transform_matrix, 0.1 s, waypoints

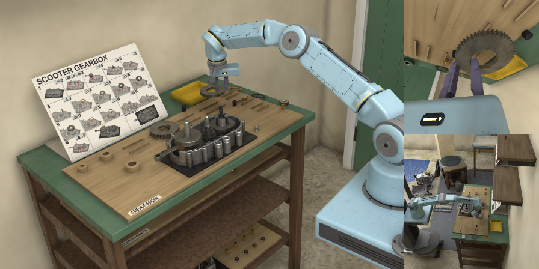R 766 -97 115, 10 -10 -99, 75 67 1, 23. Camera -304 1112 847, 60 -62 -50, -75 -66 -8
matrix: -0.658 0.746 0.099 0.766 0.739 0.666 -0.100 -0.097 -0.140 0.007 -0.990 0.115; gripper: 0.023

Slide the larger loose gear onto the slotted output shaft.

matrix: -0.623 0.776 0.102 0.754 0.769 0.631 -0.103 -0.082 -0.144 0.014 -0.989 0.143; gripper: 0.014
